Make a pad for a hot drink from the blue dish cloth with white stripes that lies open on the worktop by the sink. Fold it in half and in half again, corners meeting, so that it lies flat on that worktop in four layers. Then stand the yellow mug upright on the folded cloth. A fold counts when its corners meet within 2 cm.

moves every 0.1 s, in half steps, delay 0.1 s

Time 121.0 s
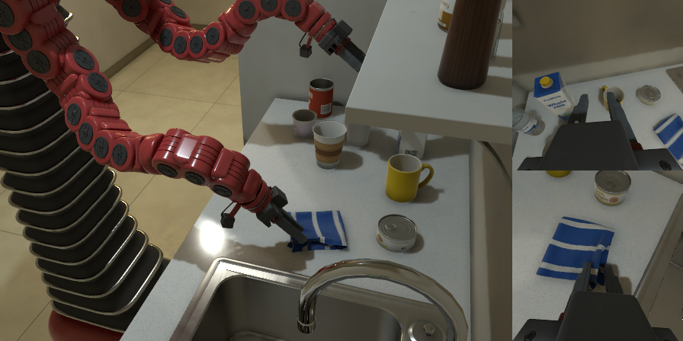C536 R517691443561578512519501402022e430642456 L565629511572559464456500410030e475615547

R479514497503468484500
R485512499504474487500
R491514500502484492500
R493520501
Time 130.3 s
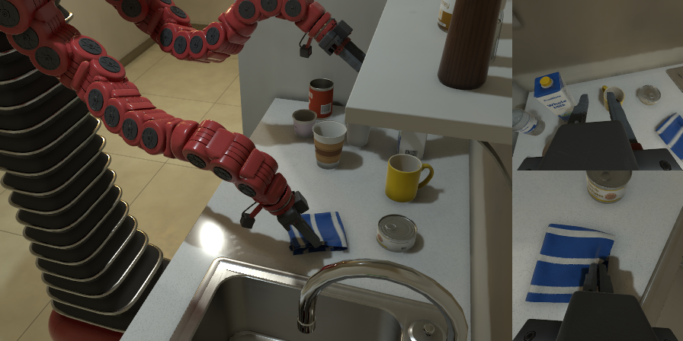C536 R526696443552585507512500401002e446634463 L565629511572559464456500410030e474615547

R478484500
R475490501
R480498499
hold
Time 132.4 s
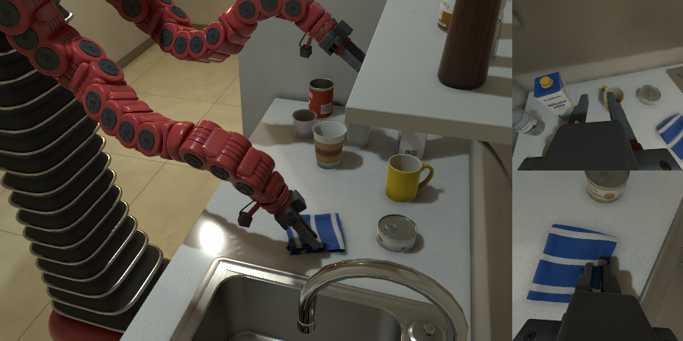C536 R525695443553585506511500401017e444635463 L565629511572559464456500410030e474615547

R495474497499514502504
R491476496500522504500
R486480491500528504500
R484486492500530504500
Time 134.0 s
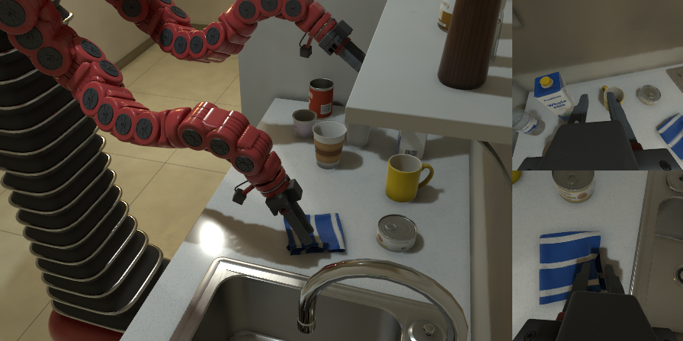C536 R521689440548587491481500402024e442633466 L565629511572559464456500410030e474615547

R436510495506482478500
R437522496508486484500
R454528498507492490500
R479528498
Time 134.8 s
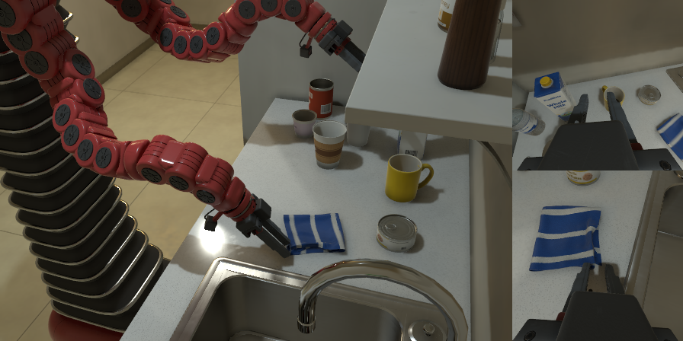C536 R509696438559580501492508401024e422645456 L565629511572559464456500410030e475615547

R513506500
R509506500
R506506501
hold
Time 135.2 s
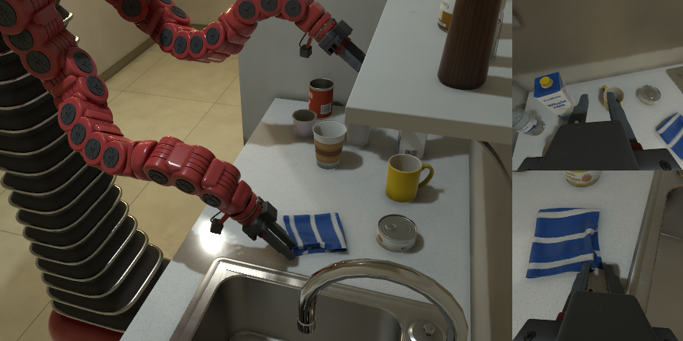C536 R512697438559580502492508401024e426644458 L565629511572559464456500410030e475615547

hold
hold
R502498501
R502492501
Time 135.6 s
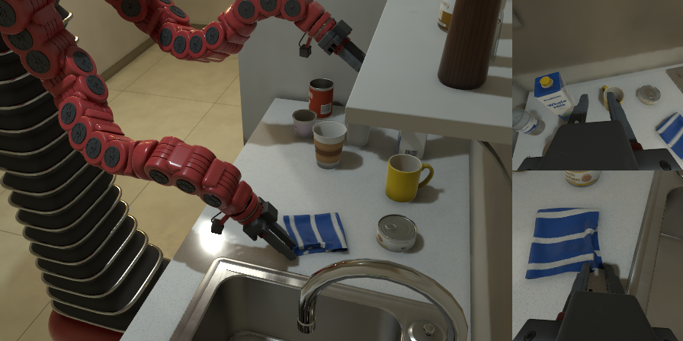C536 R512697438559580501492508401024e426644458 L565628511572559464456500410030e475615547

R504484502
R503476499
R506480496
R509490495502500501500
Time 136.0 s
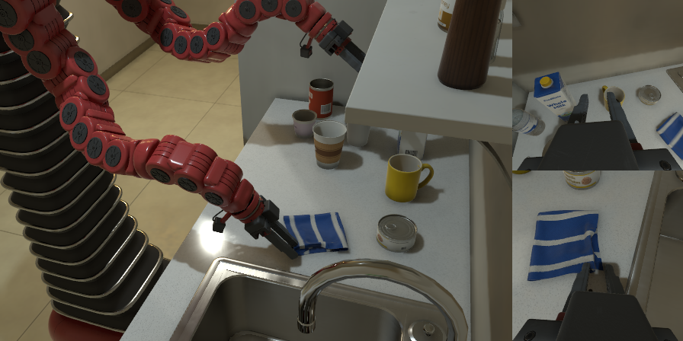C536 R513696438559580501492508401024e426644457 L565629511572559464456500410030e475615547

R511504496
R507512499
R502514501
R499512502
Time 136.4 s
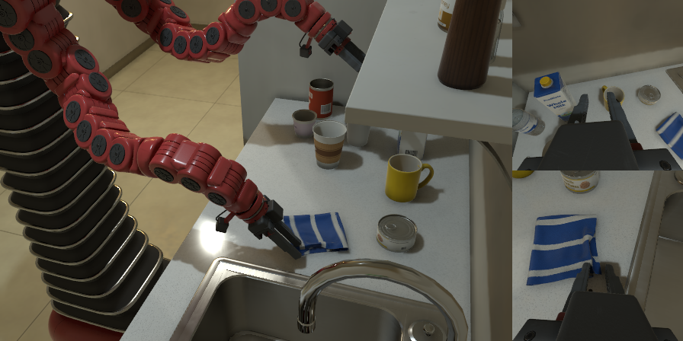C536 R515696437559581502492509401024e429642458 L565629511572559464456500410030e475615547

R499510502
R499510502
hold
hold
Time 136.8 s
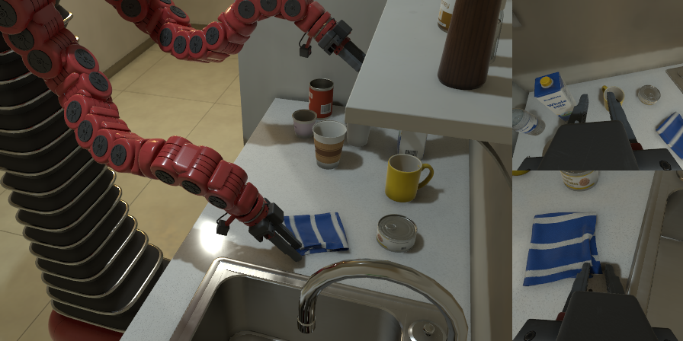C536 R515697437559580502492508401024e430643458 L564628511572559464456500410030e475615547

hold
R499508502
R498506504501500503494
R499506506502500501500
R500504509502500501489
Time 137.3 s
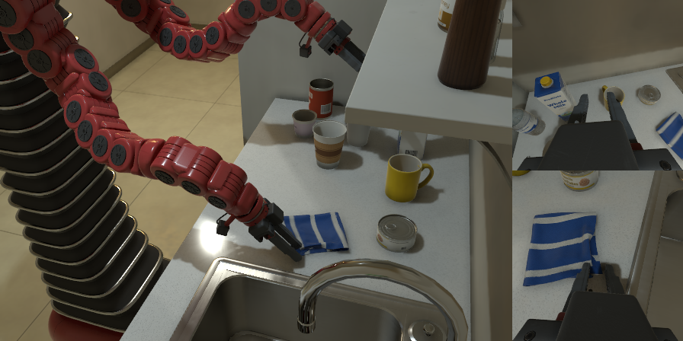C536 R515697437560580502492509401024e430643458 L565629511572559464456500410030e475615547

R498504508502502501500
R499504506504502502493
R498504508504500500494
R499504506504500500500
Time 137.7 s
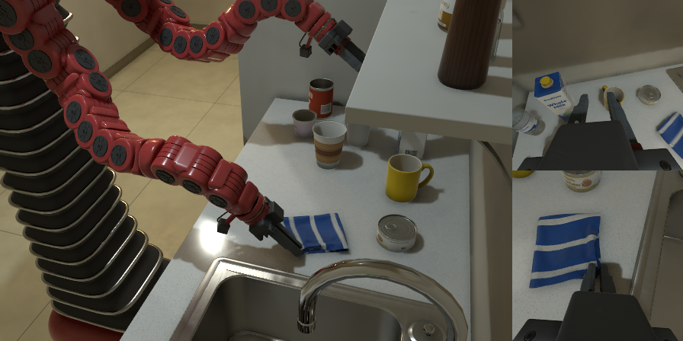C536 R515697438560580503492510401006e430643458 L565629511572559464456500410030e475615547

R498504508504500500500
R498504508504500502500
hold
R497502505
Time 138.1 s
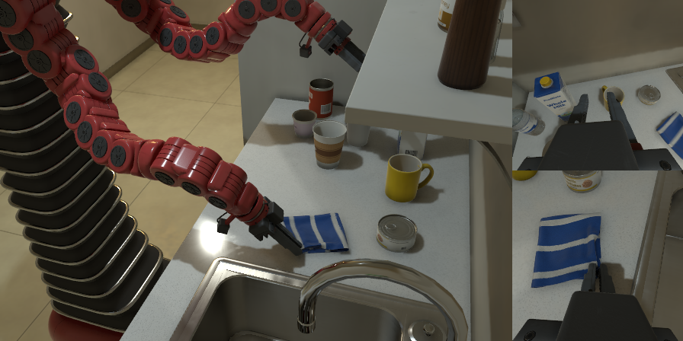C536 R516697439560580505492513401006e430643458 L565629511572559464456500410030e475615547

R498502504
hold
hold
R499498502500500500500
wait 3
R499498502
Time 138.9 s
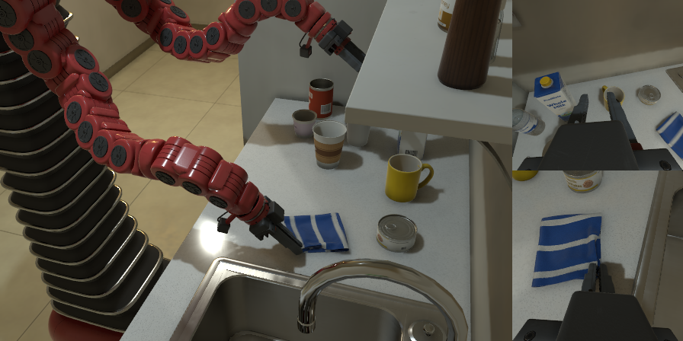C536 R516697439560580506492513401005e430643458 L565629511572559464456500410030e475615547

hold
R499498502
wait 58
R497496501
R496496503500500500507
hold
R498496504
R499494502
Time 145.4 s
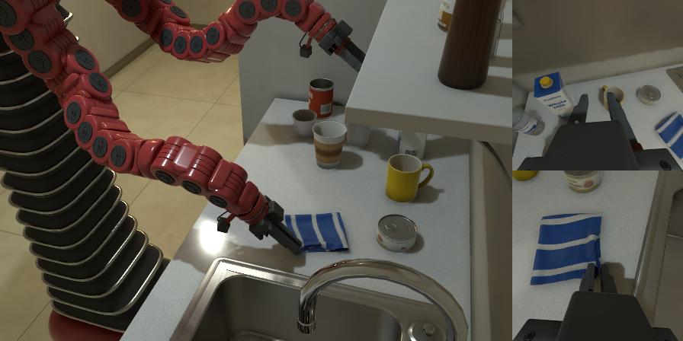C536 R516697439560580506492513401012e429643458 L565629511572559464456500410030e475615547

hold
R498494499
R498492499500500500504
R498486499
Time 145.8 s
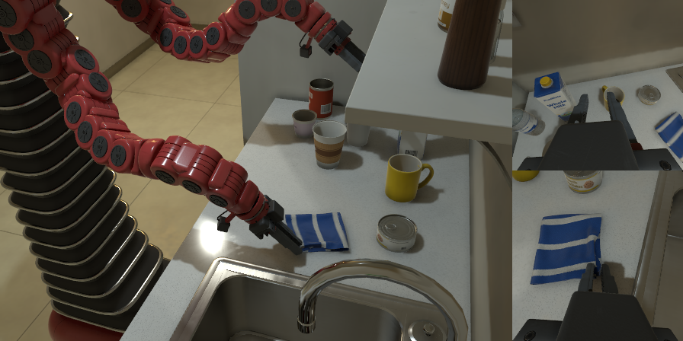C536 R516696439560580506492513401012e430643458 L565629511572559464456500410030e475615547

R497482501
R497476501
R497472501500500500509
R501470503
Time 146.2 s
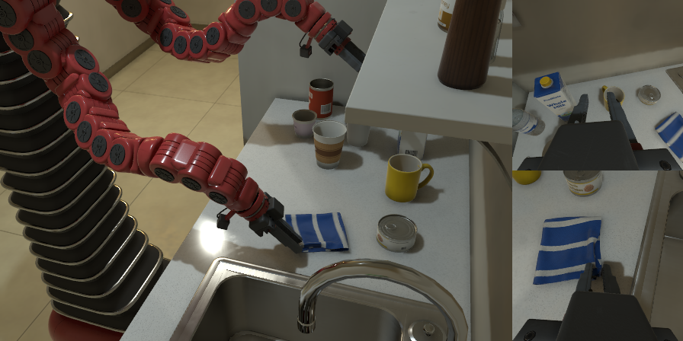C536 R516694439559580506492513401016e429642457 L565629511572559464456500410030e475615547

R505470504497500501509
R513476504491500500500
R522486506484500501506
R526494506479500501500
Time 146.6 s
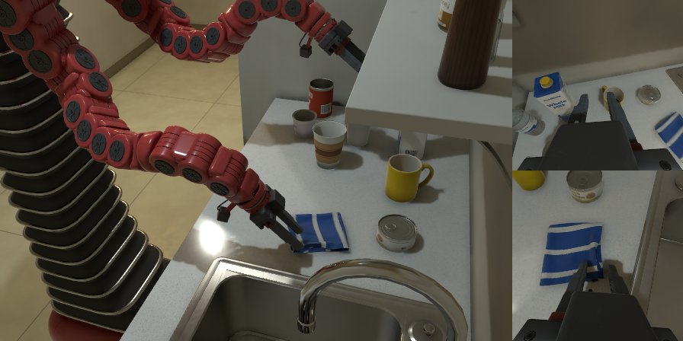C536 R516689440559581504492512401034e430640457 L565629511572559464456500410030e475615547

R525498508481498502500
hold
hold
hold
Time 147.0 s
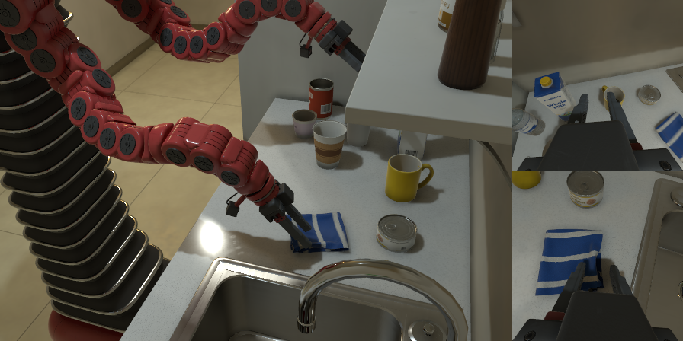C536 R521689440558581496492501400040e434639461 L565629511572559464456500410030e475615547

hold
hold
R501496503498492499500
R501496503498482499500
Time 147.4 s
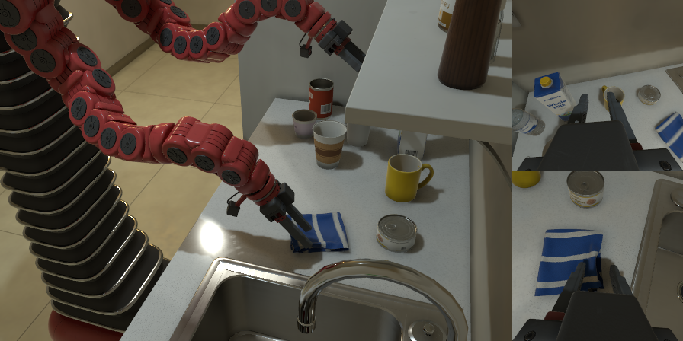C536 R521689440558581496492501400040e434639462 L565629511572559464456500410030e475615547

R503496504500472500500
R503494504500464500500
R504492502500458500500
R504492506498454499500
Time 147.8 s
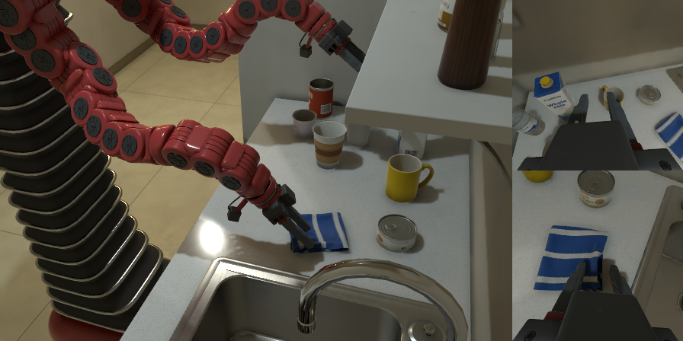C536 R521689441558581504506501400040e436638459 L565629511572559464456500410030e474615547

R502494505498454499500
R502492505500454500500
R501494503500454500500
R503492504501456498500
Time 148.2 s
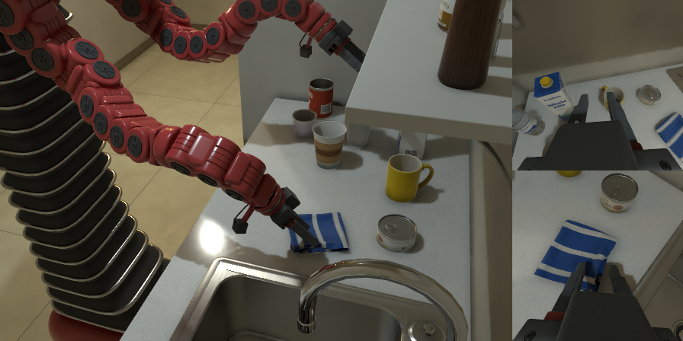C536 R522689441555581520534500406040e442633455 L565629511572559464456500410030e474615547

R500492504498460499500
R499494506500468500500e539426457
R496494507497474501500e528430451
R492494503497484501500e519430456
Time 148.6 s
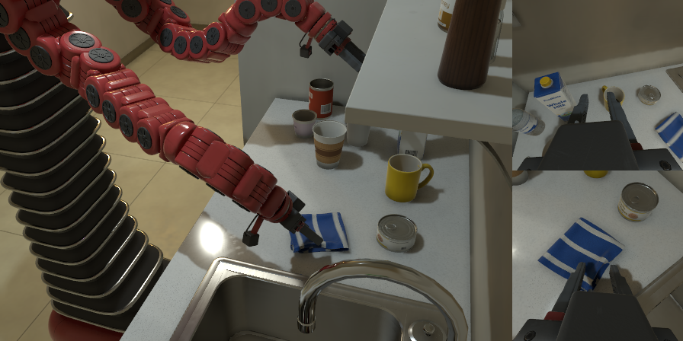C536 R523688442549580533555500417040e450622448 L565629511572559464456500410030e474615546

R488492501
R488494503
hold
R496494505500500500500 L498498504
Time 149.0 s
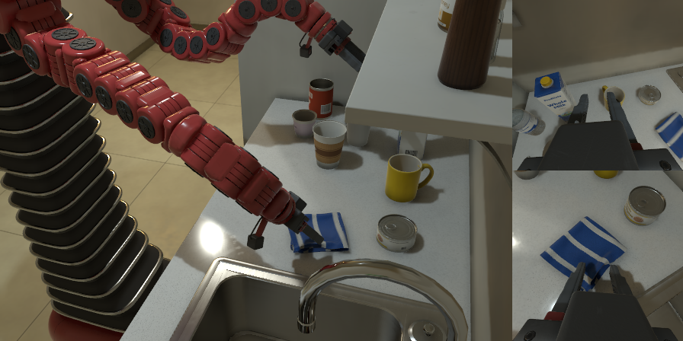C536 R523688442546581536561499421040e452610442 L565629511573559464456500410030e475615547

hold
L497498501
L497496501
R496496505
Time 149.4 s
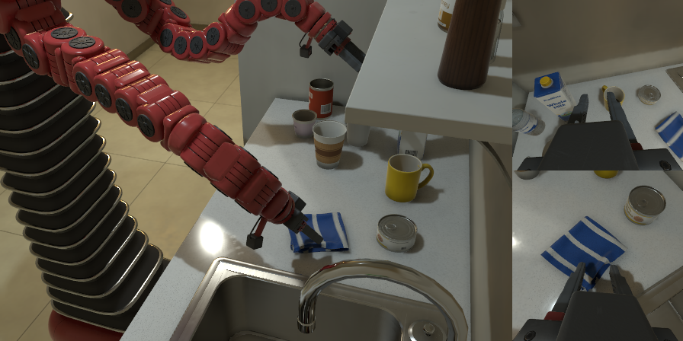C536 R522688442546581536561500421040e452610442 L565629511572559464455500410030e474615547

hold
hold
R499478502501506498500e496472489
R499462497502512496500e496442480
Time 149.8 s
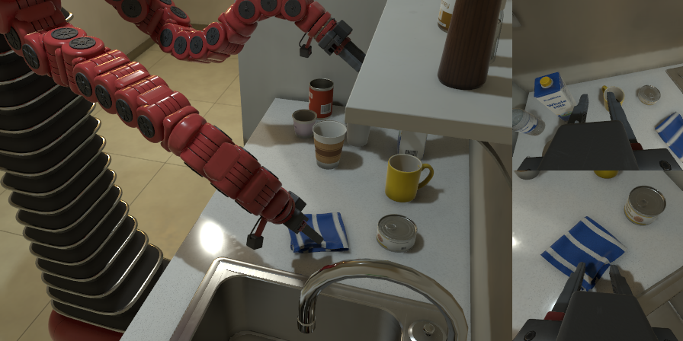C536 R523688442546581536561500421040e452611442 L565628511572559464456500410030e474615546

R495440487502518496496e487420476
R489420477504524495500e477410480 Le505500503
R482402464504530495495e462404482 L501492498
R469392454503528495500e450408484 L505476489499500497500
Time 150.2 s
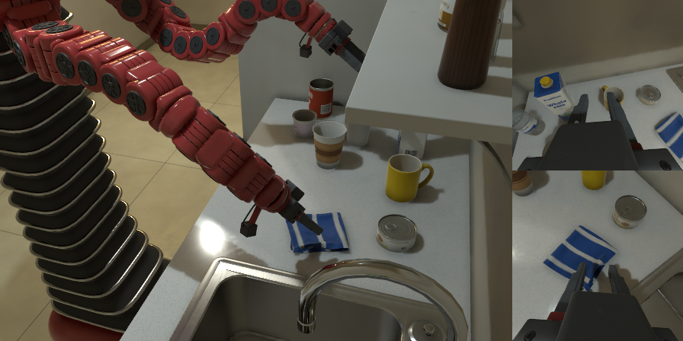C536 R522677439552579531551500414035e450597438 L565629511572559464456500410030e474615546

R460392449502524496500e437424487 L514464471498502495500
R458398449501520498500e426454484 L524460447497504492500
R457402455503518499497e417476479 L533464427495506491500
R459398456504518497500e413490473 L544464410493506488500
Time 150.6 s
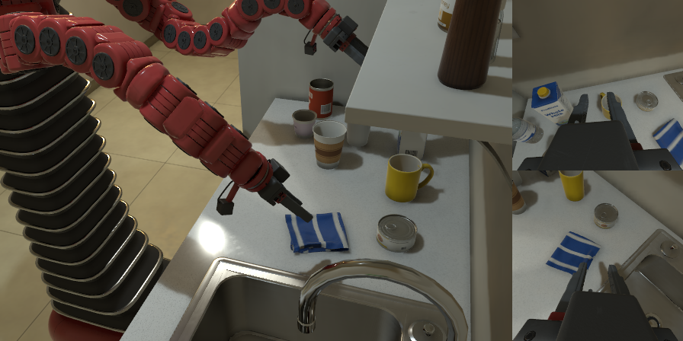C536 R516660429558579522537499407032e440582437 L568623505574556463455501411030e477612546

R457394455504518495500e415484474 L546468400493506488500
R459390451503518495500e423488471 L546468400492506485500
R458392453503518495500e434488472 L544468406492508485500
R465406458502516496500e447494476 L535482428491506487500
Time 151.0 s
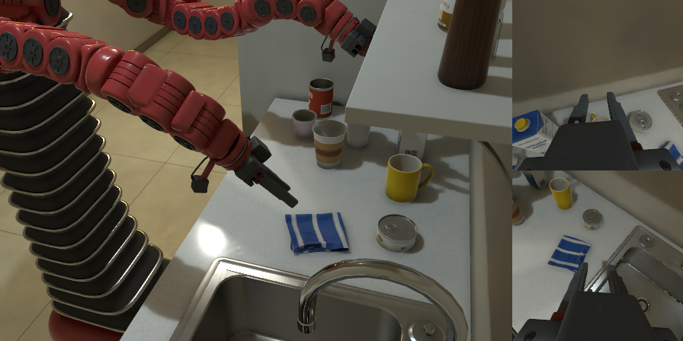C536 R508643421561578516526499404032e425579433 L577618487576550459452501412030e485602544

R473426465502514496500e462496482 L525494450
R485452481e485500486 L512502475495502496500
R493474492e496506489 L505498489
Re503504495
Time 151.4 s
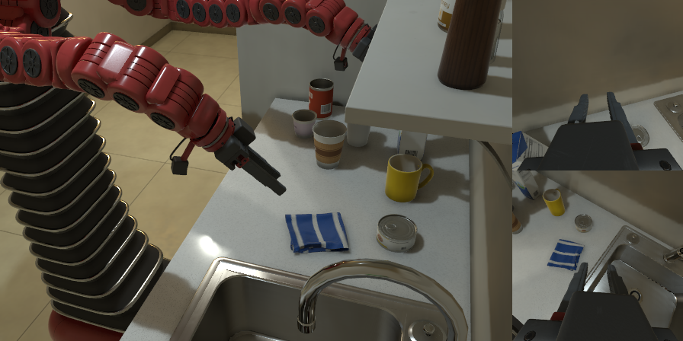C536 R504632415563577512519500402032e416577430 L581617478578545456450501413030e489595540

hold
hold
hold
hold
hold
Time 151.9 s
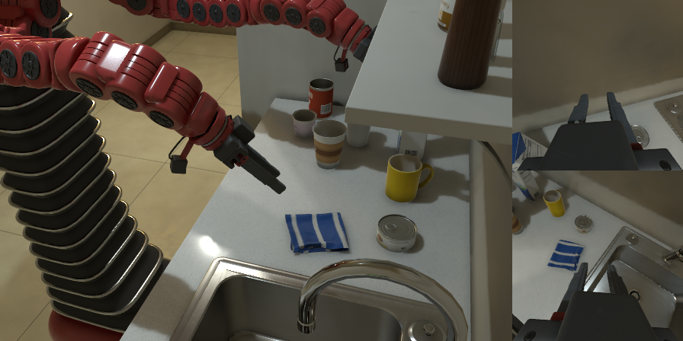C536 R504631415563577512519500402032e416578430 L581617478578544455450500414030e489595540

L497498505
R498494504 L498498508
hold
R498496504
hold
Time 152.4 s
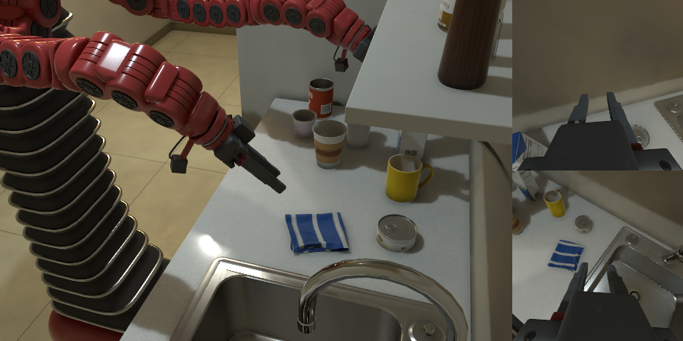C536 R504631415563577512519500402032e416578430 L581618479578544455450500414030e489595541

hold
R498500504 L498500504
R498506504e507510499 L498508504e504506497
R498518504e507522499 L498520504e504518497
R498532504e505538498 L496534503e503532499
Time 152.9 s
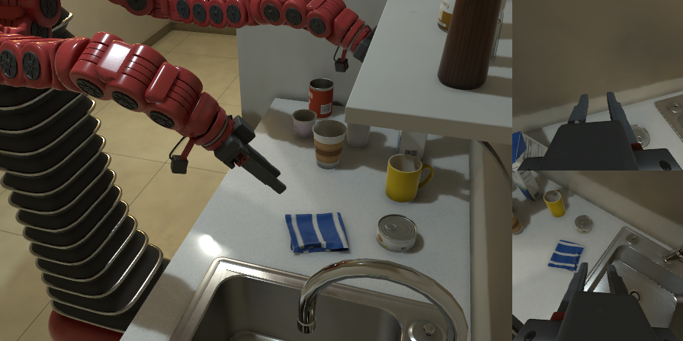C536 R504632415563577512519500402032e416578430 L581618479578544455450501414030e489596541

R499546502e505546498 L497546501e503540499
R499552502e504550500 L499552502e503546499
R496554503e504552500 L498552504e504548500
R498552504e504554500 L498550504e504550500
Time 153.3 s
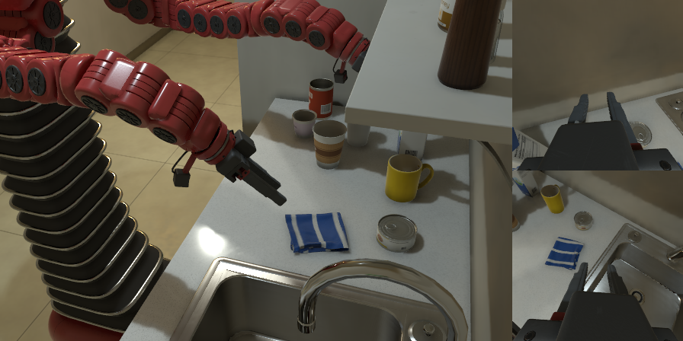C536 R504639415563577512519500402032e416585430 L581626479578544455450500414030e489603541

R498552504e504556500 L496552503e503550499
R498554504e507558499 L498556504e503552499
R498554504e505558498 L498554504e503552499
R498546504e504550500 L498546504e504544500
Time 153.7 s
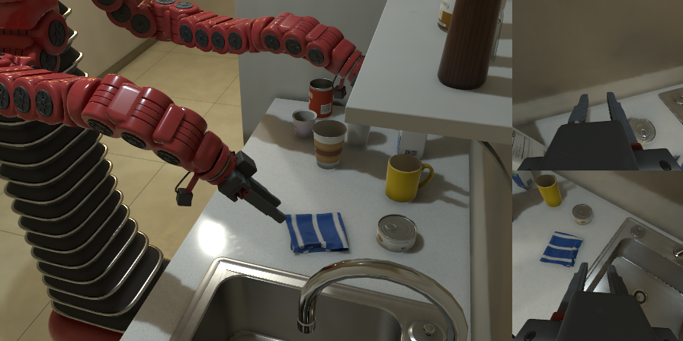C536 R504649415563577512519500402032e416595430 L581636479578544455450500414030e489613541

R498546504e504550500 L497546501e503544499
R496548503e504552500 L497548501e504546500
R498552504e505558498 L498554504e504552500
R498554504e505558498 L498554504e504552500
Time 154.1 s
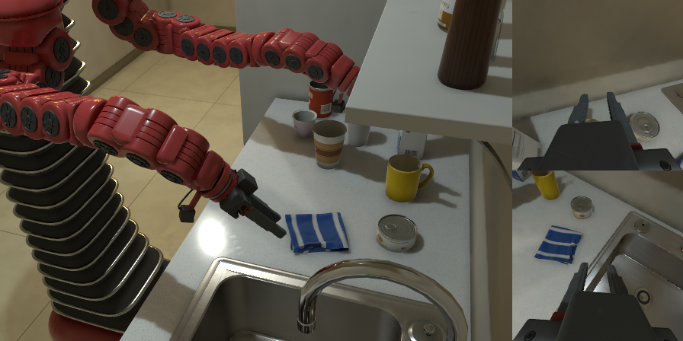C536 R504659415563577512519500402032e416604430 L581645479578544455450501414030e489622541

R498548504e507552499 L498548504e504546500
R498548504e504552500 L498548504e503546499
R498550504e504554500 L498550504e504548500
R498552504e505556498 L498554504e502550501
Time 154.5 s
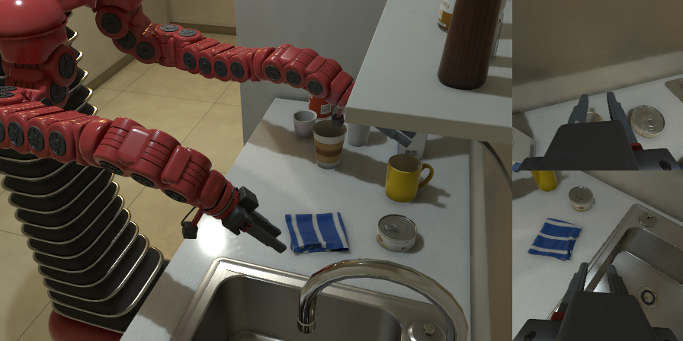C536 R504668415563577512519500402032e416614430 L581655479578544455450501414030e489632541

R499548502e505552498 L499548502e503546499
R499538502e505546498 L499538502e504538500
R498524504e504530500 L496524503
Re504514500 L496510503
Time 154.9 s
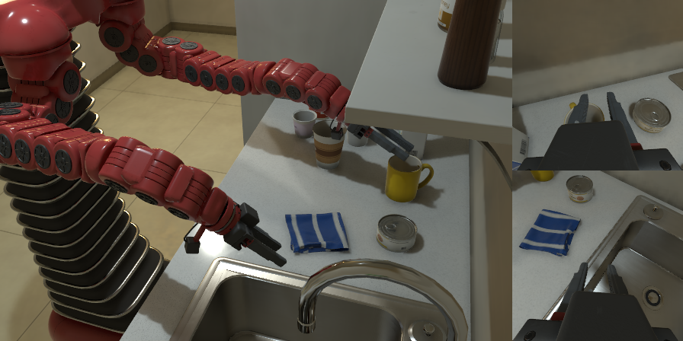C536 R504677415563577512519500402032e416623430 L581664479578544455450501414030e489641541

hold
R497498501
hold
hold
